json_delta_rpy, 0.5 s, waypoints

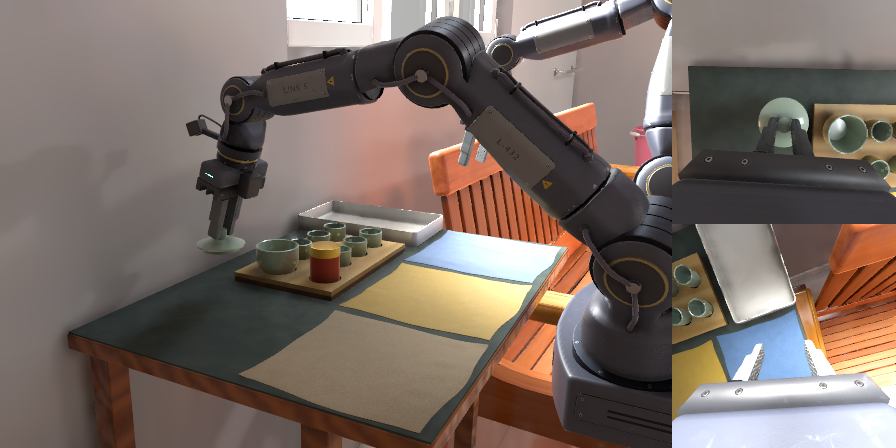R 437 -308 183, 25 -6 -97, -25 -97 -1, 58. L 690 220 121, 31 -2 -95, -7 -100 0, 20. Base. Camera 30 1024 411, 47 -84 -27, -87 -49 0

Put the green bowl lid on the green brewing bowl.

{"right": {"position": {"x": 0.0, "y": -0.2, "z": 0.0}}, "left": {"position": {"x": -20.4, "y": -97.1, "z": 10.0}, "rotation": {"roll": 0.1, "pitch": 0.1, "yaw": -5.0}, "grip": 0.15}, "base": {"forward": 0.7, "left": -0.5, "turn_left": 0.0}}
